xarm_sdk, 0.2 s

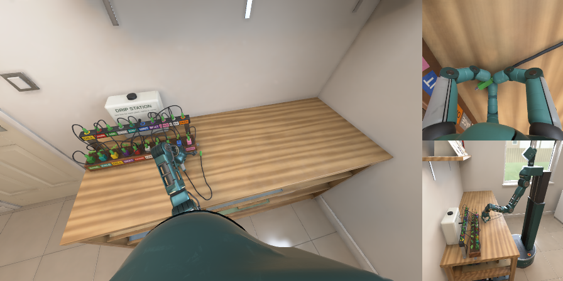R 535 53 -1, 0 0 -100, -76 65 0, 9, tips 0 -13 135, 9 5 132, -12 7 136. Base. Camera 104 -19 710, 62 -15 -77, -24 -97 0
arm.set_servo_cartesian([534.8, 53.2, -1.3, 180.0, -0.4, -130.6])
arm.set_gripper_position(49)
arm.move_thumb(0.0, -13.4, 135.2)
arm.move_index(8.7, 5.0, 131.6)
arm.move_middle(-12.4, 7.2, 135.6)
base.move(0.0, 0.0, 0.0)

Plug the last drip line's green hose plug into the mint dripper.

arm.set_servo_cartesian([535.0, 53.8, 8.5, 180.0, -0.3, -130.6])
arm.set_gripper_position(0)
arm.move_thumb(0.0, -2.9, 128.8)
arm.move_index(0.9, 0.1, 126.6)
arm.move_middle(2.0, -1.0, 125.3)
